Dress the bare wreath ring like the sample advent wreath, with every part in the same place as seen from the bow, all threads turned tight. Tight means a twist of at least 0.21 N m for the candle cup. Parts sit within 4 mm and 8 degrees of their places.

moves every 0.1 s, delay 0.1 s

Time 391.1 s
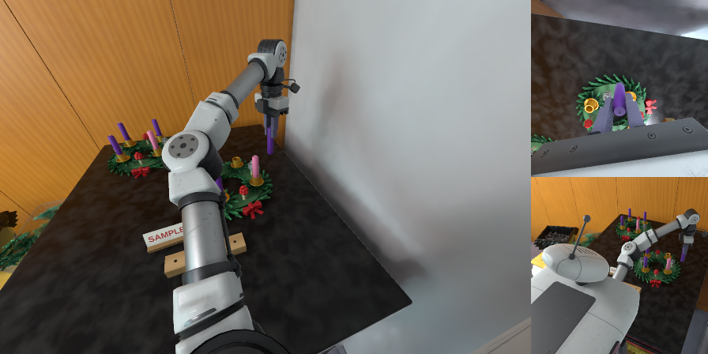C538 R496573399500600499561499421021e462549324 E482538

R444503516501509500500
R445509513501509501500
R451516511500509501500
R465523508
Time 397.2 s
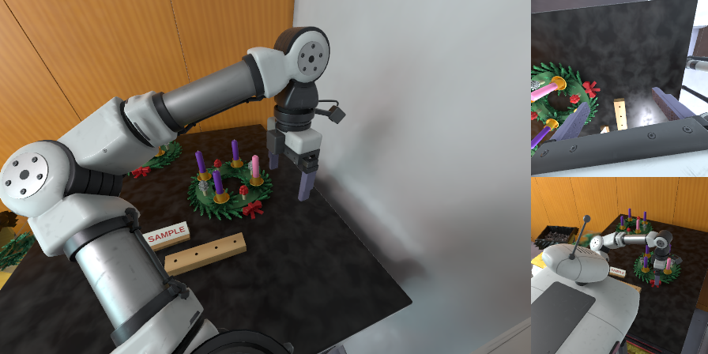C538 R508568328500600499547500412109e430541297 E482538

done
